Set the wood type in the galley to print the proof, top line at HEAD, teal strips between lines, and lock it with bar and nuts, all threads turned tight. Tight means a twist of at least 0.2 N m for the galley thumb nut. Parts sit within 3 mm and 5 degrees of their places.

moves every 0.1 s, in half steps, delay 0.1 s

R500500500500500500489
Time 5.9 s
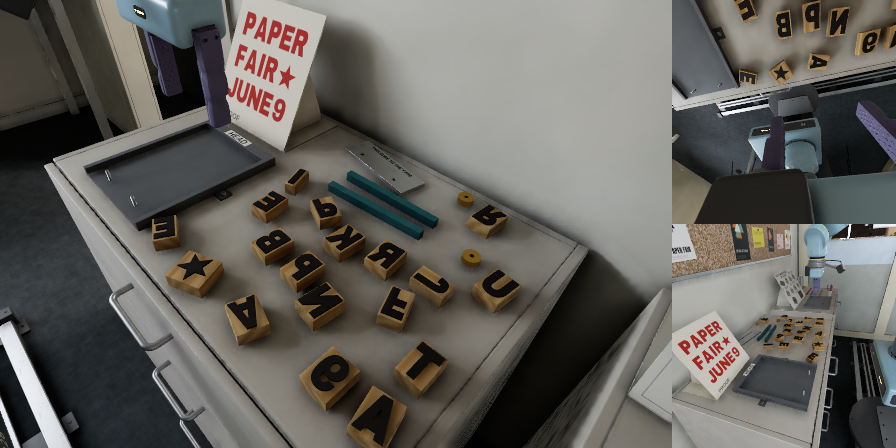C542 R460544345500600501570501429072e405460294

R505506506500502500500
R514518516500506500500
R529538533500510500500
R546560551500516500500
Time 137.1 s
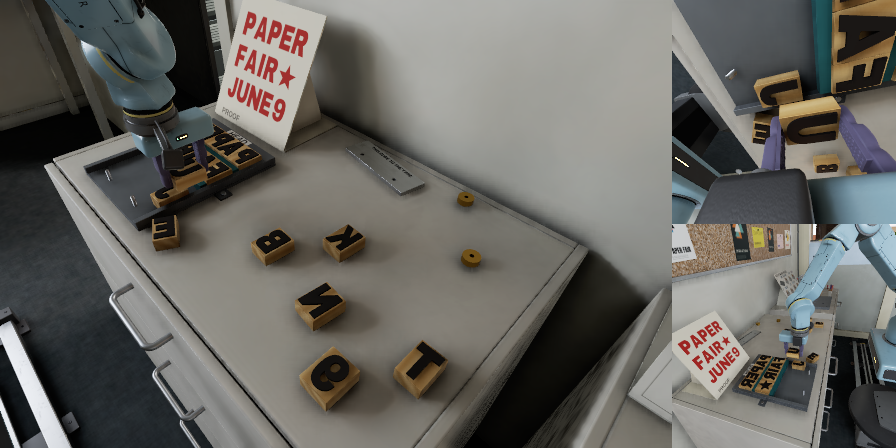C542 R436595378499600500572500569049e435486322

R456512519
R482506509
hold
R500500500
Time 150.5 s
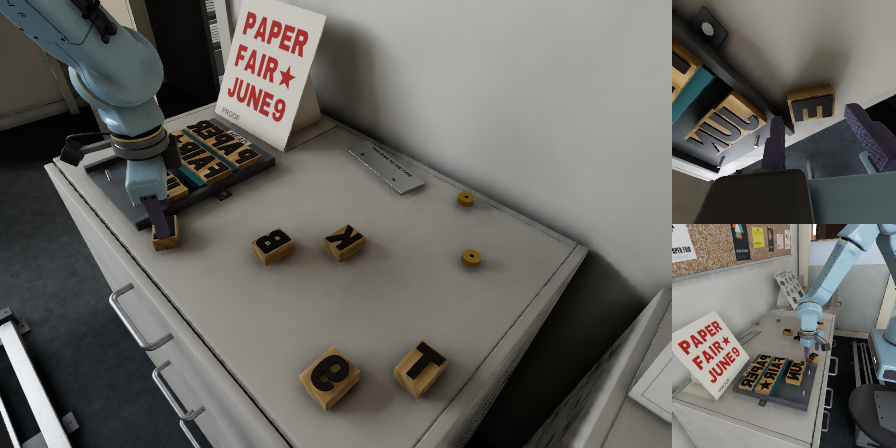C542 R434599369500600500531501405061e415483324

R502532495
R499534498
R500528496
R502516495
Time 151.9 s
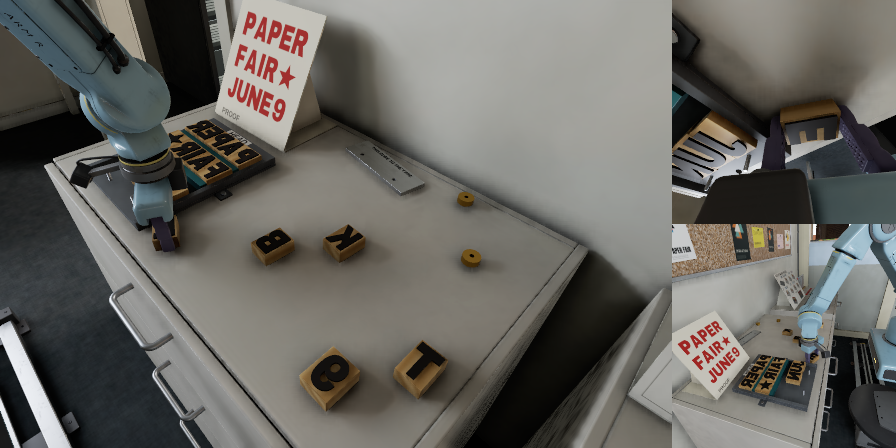C542 R435608368500600499530499405050e416488328

R500498500
R500488500500500500490
R500476500
R500466500
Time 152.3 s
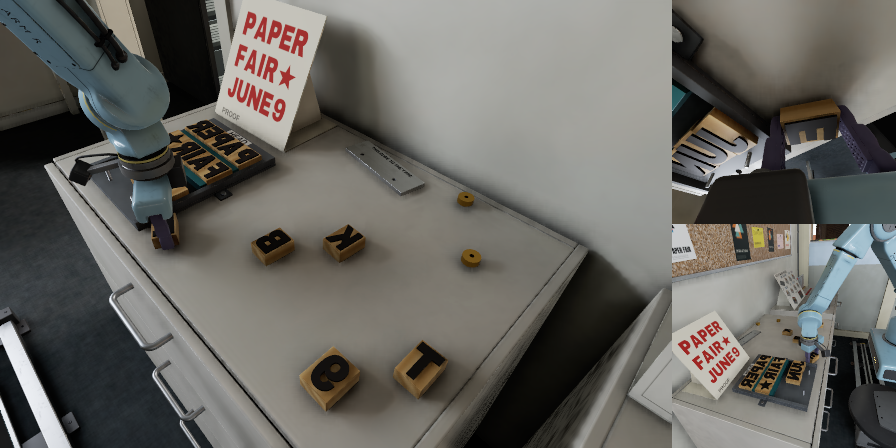C542 R435606368500600499530499405049e416487328

R499462503500502500500
R492464517500512500500
R484470536500526500500
R473478564500550500500
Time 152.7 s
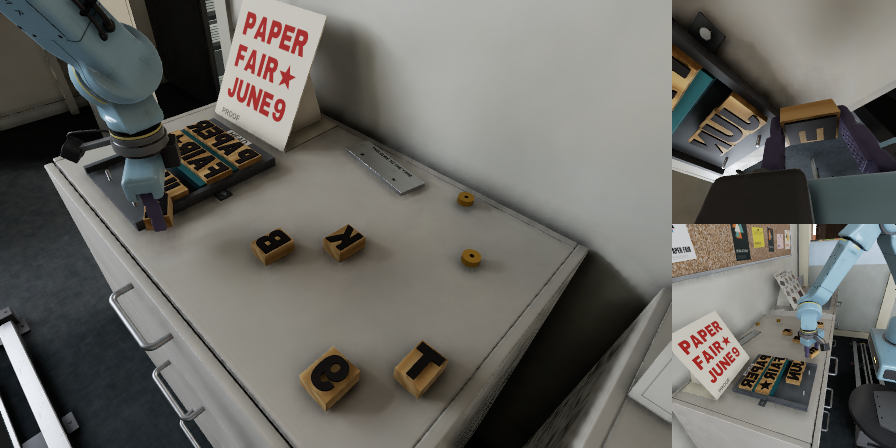C542 R434598370500600499524499403049e414483324

R461486585500574500500
R452494600500588500500
R453502602502588499500
R458510593502582499500
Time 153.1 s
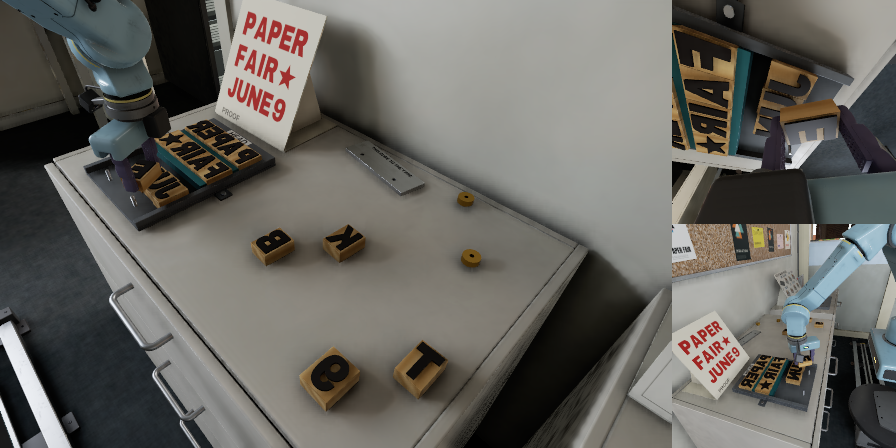C542 R426595386499600499476499403049e402490331

R465516576502572499500
R476516556502548499500
R486514535500522500500
R494508516500508500500
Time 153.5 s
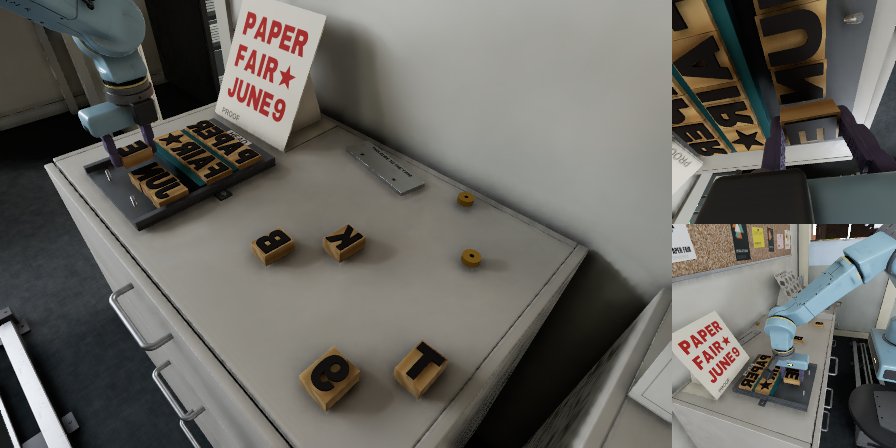C542 R418598404500600499430499428049e392504340

hold
R500500500
hold
hold
hold
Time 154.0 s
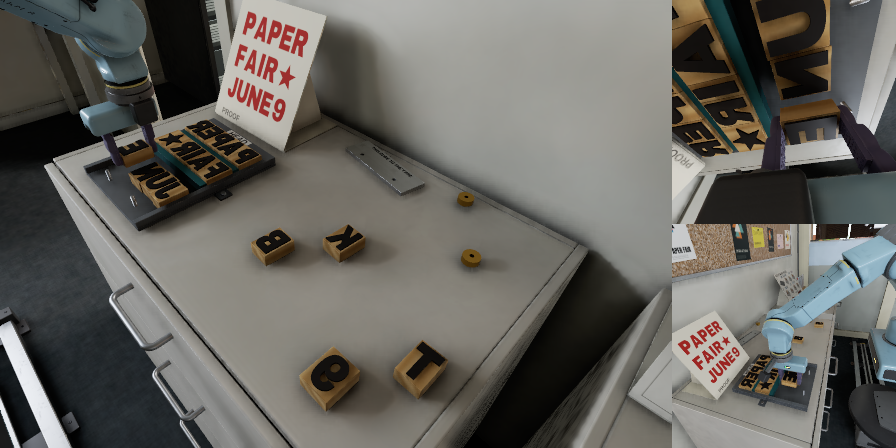C542 R418599406500600499429499430049e391506341

R500508500
R500516500
R500522500501500502500
R502522499
R503522496
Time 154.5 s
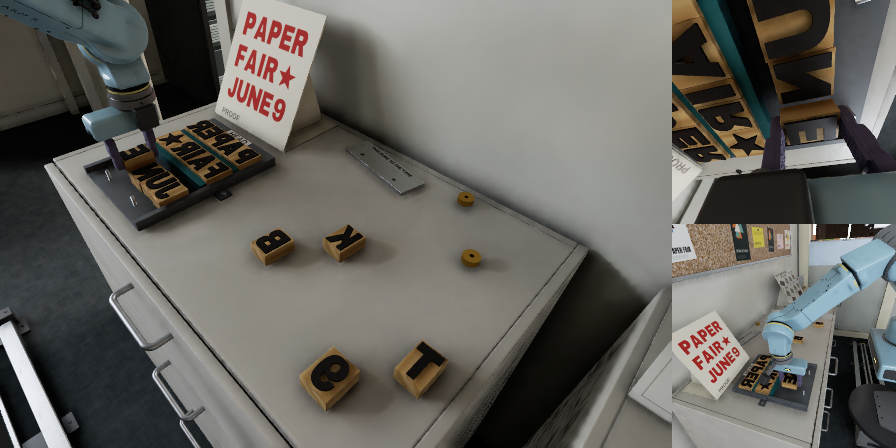C542 R417601406499600499429499430049e392507342

R503522496
R504514498
R504506498
R502502499
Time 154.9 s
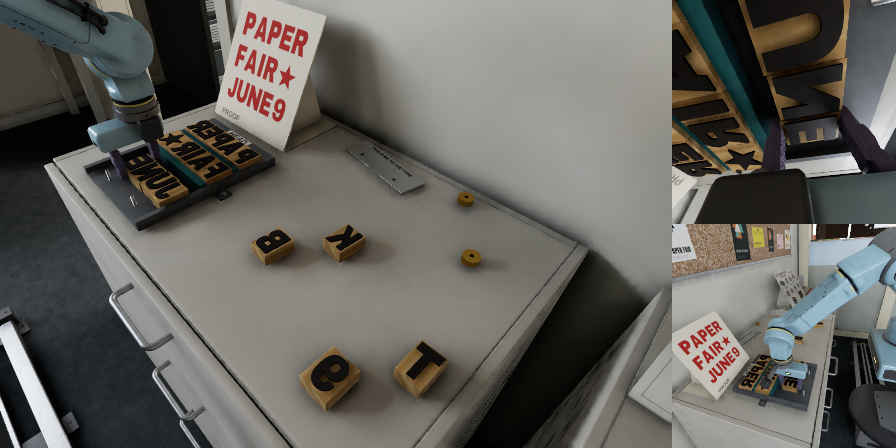C542 R418606405499600500429499430049e392509343

hold
hold
R499502498500498500510
R499502498500498500505
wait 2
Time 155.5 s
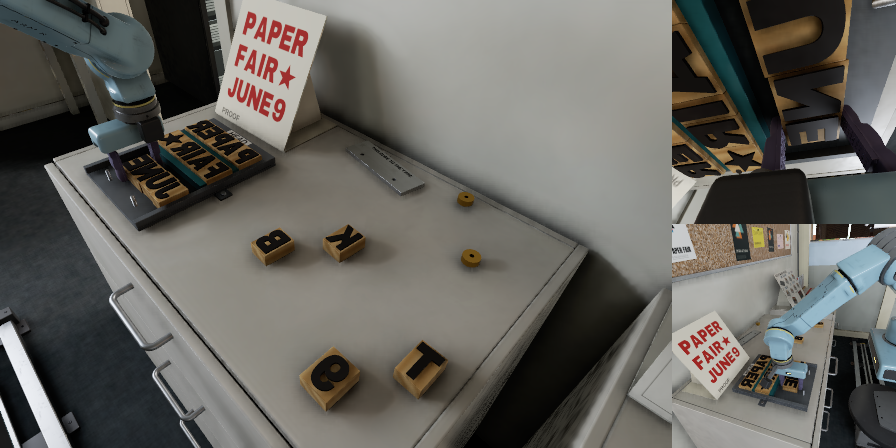C542 R418606405499600499429499429055e393509343

R501496502
R504492503
R504482503
R501470502
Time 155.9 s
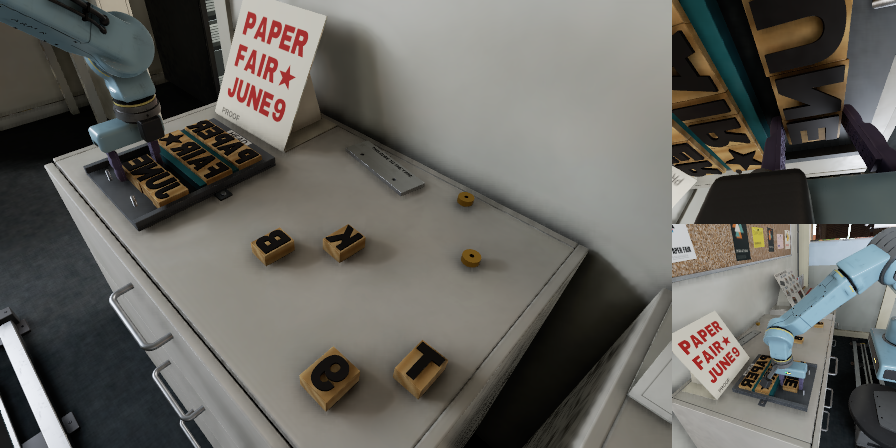C542 R418606405499600500429499429055e393509343

R508464489
R525468473
R548474448
R571478422499502498500
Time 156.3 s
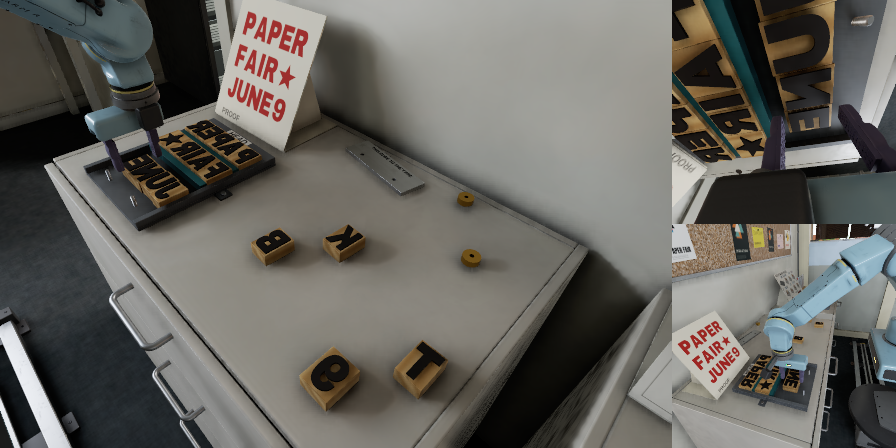C542 R420600403499600500429499429055e394504340

R585480404500502500506
R591482397
R590486400
R591490397
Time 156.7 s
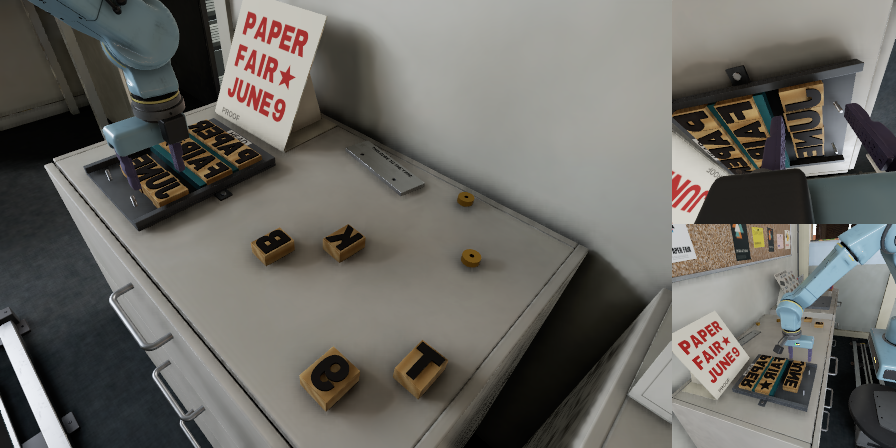C542 R436595386499600500429499430061e403491332

R588494401
R590496400499502498500
R590498400
R591500397
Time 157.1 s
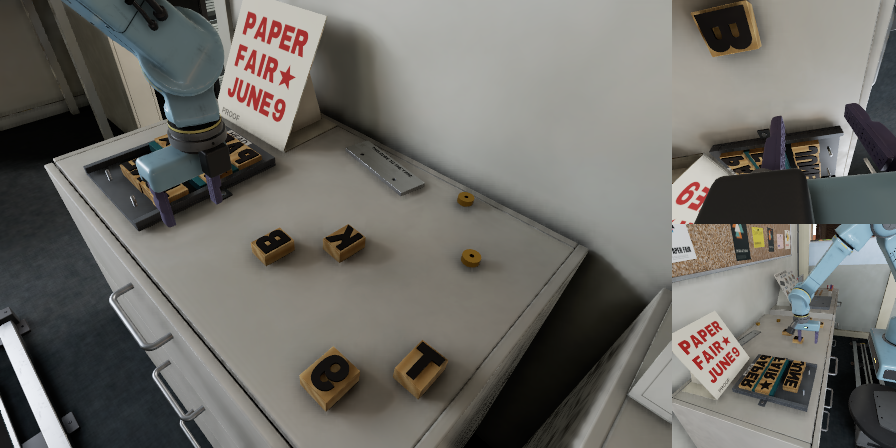C542 R456593364499600500429500430061e416483324

R590504400
R588506401498502501500
R590510400
R592514399
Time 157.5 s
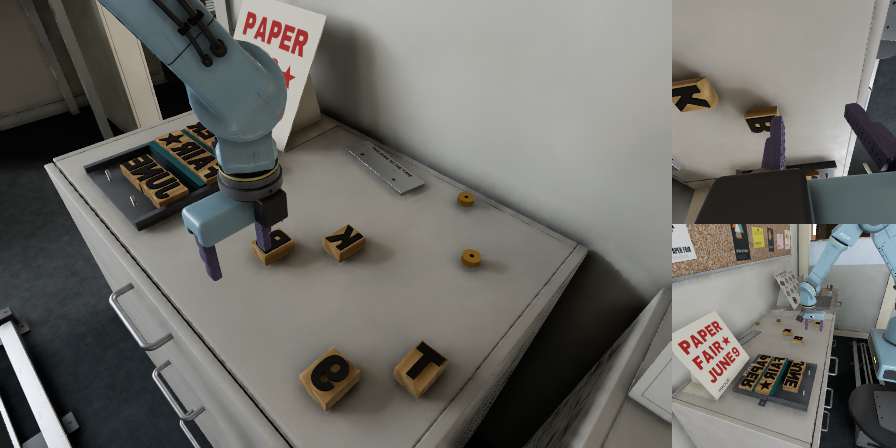C542 R478594339499600500428500431061e432480316

R584518402
R581520409
R568520424
R547520449
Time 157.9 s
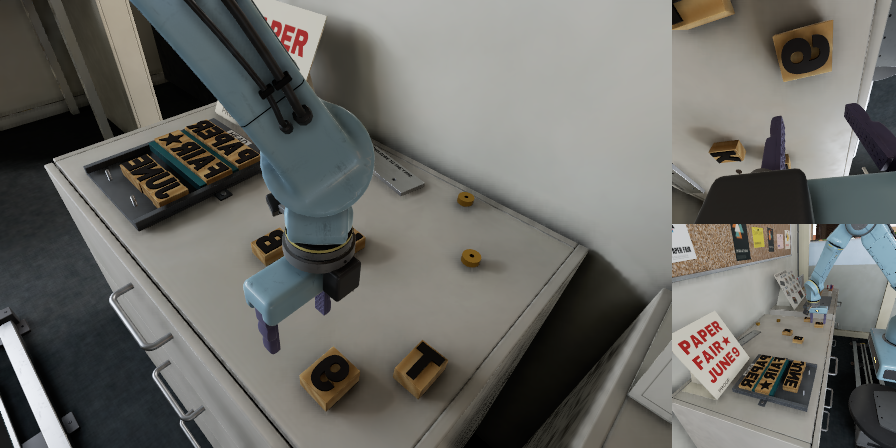C542 R495597320499600500428499431061e449482308

R523514474
R509506491
hold
hold
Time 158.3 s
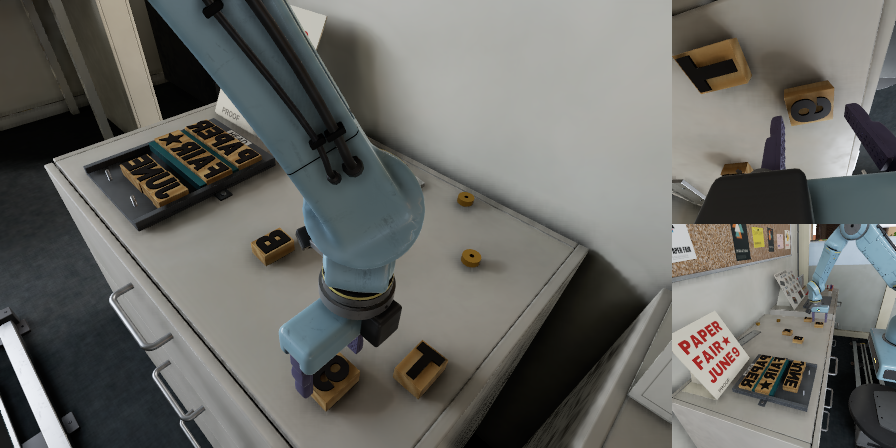C542 R504600311500600500428499431061e456484305

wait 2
R497506499
R496516497502500499500
R497528499
R499532498
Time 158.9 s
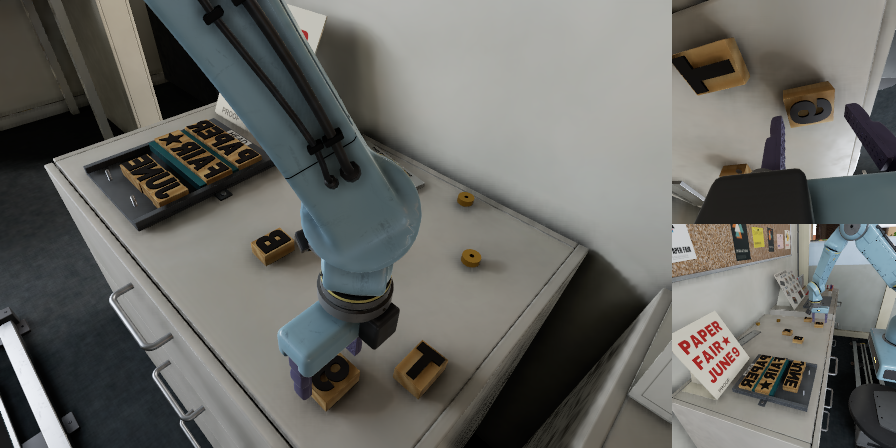C542 R503602311500600500428500431061e457484305

R497526499
R496516497
hold
R499502498
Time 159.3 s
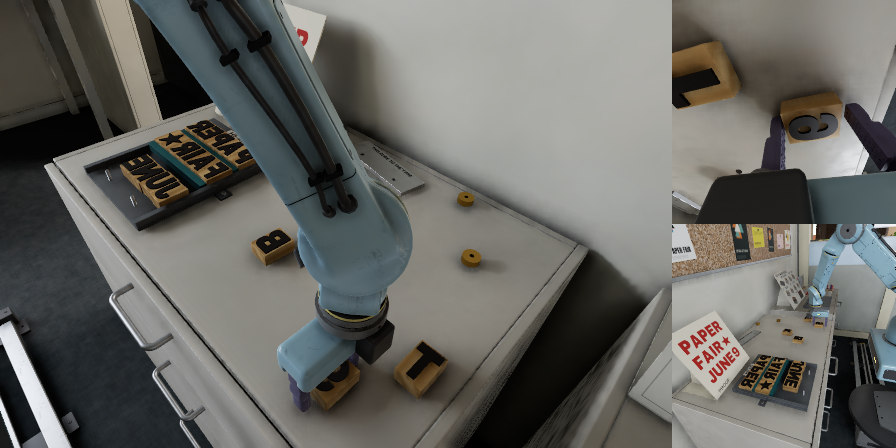C542 R503607310500600500428500431061e460487306

hold
hold
R500500500500500500482
hold
hold
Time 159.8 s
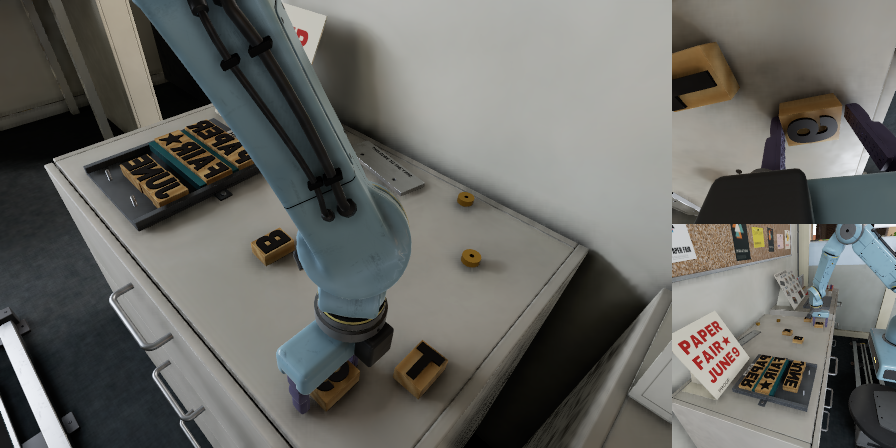C542 R503608310500600500428500431061e460487305

hold
hold
hold
R500498500
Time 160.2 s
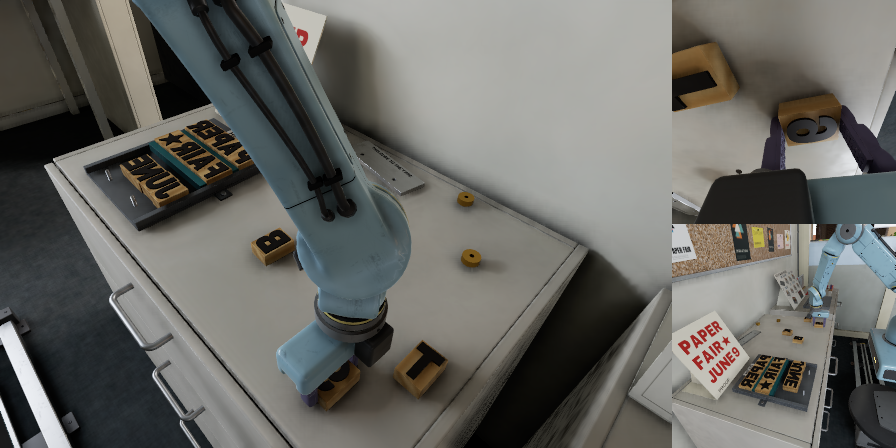C542 R503608310500600500428500431050e460487305

R500488500500500500490
R500476500
R500466500
R498460505
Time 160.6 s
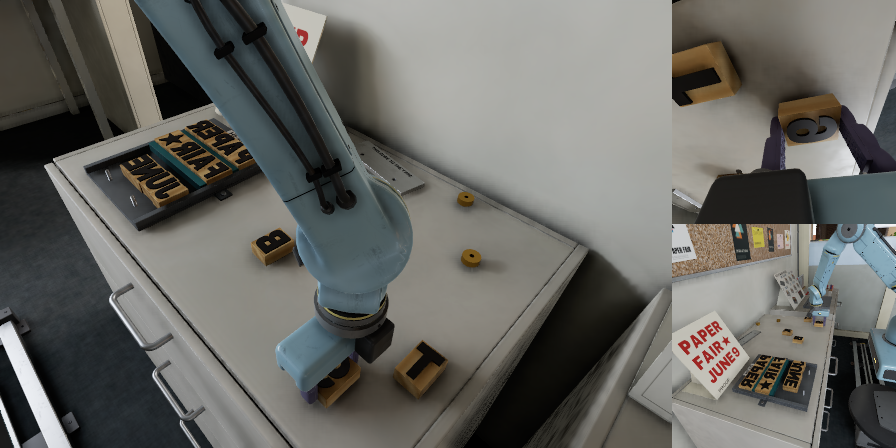C542 R503606310500600500428500431050e459486305

R484464518
R465474539
R442478565
R425480584
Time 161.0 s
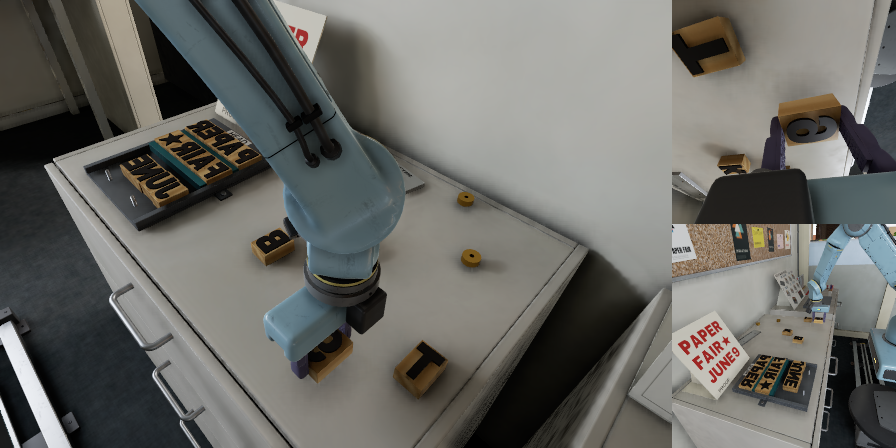C542 R499598314500600500428500431049e451481306

R417482595
R415488596
R414490598501498502500
R411490602
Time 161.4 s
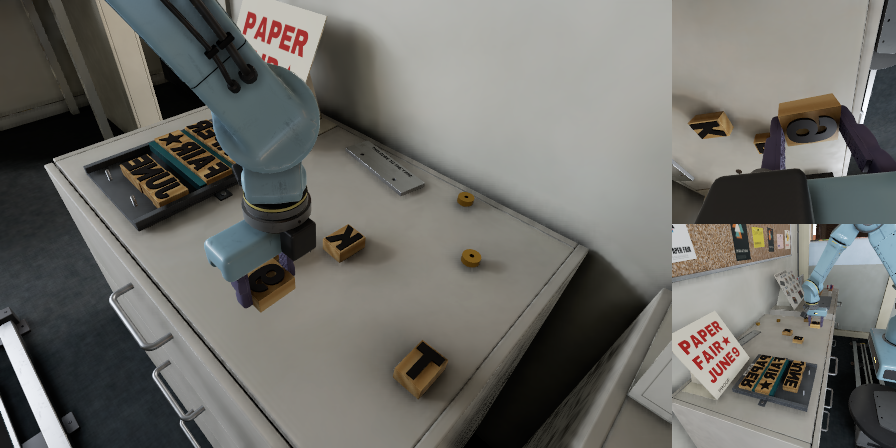C542 R482594334500600500428500431049e435479313

R414494598
R413498597
R411500597
R412500599500498500500
